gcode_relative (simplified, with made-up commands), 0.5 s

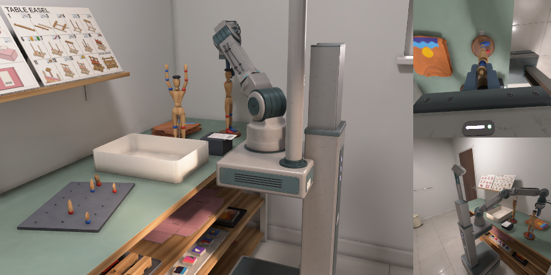R 415 -533 318, 0 0 -100, -100 0 0, 15. Base. Camera -361 1367 564, 42 -86 -27, -90 -43 -3

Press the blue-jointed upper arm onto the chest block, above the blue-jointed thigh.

G91 G1 X0.1 Y0.8 Z-7.4 A0.0 B0.0 C0.0 S0.2
